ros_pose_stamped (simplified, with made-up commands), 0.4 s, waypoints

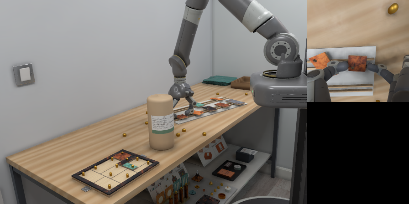R 482 -177 21, 0 -1 -100, 76 65 0, 49, tips 0 -37 159, 30 125 157, 0 35 161, -30 122 159. Base. Camera 268 1203 510, 24 -93 -28, -97 -23 -5
pose: {position: {x: 0.4823, y: -0.1771, z: 0.0209}, orientation: {x: 0.421, y: 0.907, z: -0.004, w: 0.004}}
gripper: {position: 0.0487}
thumb: {thumb_x: 0.0000, thumb_y: -0.0371, thumb_z: 0.1585}
index: {index_x: 0.0303, index_y: 0.1248, index_z: 0.1568}
middle: {middle_x: 0.0000, middle_y: 0.0349, middle_z: 0.1609}
ring: {ring_x: -0.0303, ring_y: 0.1223, ring_z: 0.1592}
base: {forward: 0.0000, left: 0.0000, turn_left: 0.000}

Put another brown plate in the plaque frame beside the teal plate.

pose: {position: {x: 0.4814, y: -0.1775, z: 0.0193}, orientation: {x: 0.423, y: 0.906, z: 0.001, w: -0.001}}
gripper: {position: 0.0388}
thumb: {thumb_x: 0.0000, thumb_y: -0.0321, thumb_z: 0.1575}
index: {index_x: 0.0303, index_y: 0.1246, index_z: 0.1575}
middle: {middle_x: 0.0000, middle_y: 0.0299, middle_z: 0.1599}
ring: {ring_x: -0.0303, ring_y: 0.1243, ring_z: 0.1572}
base: {forward: 0.0005, left: 0.0000, turn_left: -0.001}
